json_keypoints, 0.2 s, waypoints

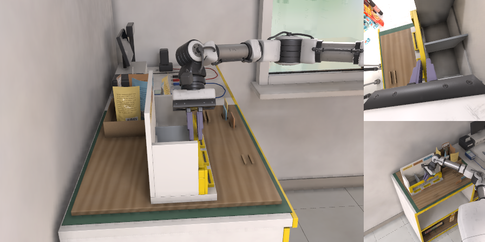R 779 332 102, -21 51 -83, 92 39 0, 11. Base. Camera 499 1170 527, 32 -86 -40, -94 -34 -3
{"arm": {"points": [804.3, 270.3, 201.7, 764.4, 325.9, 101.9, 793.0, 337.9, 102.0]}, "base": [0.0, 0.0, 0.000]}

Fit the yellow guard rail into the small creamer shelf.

{"arm": {"points": [804.4, 271.3, 202.2, 757.5, 323.1, 102.0, 799.9, 340.9, 102.0]}}
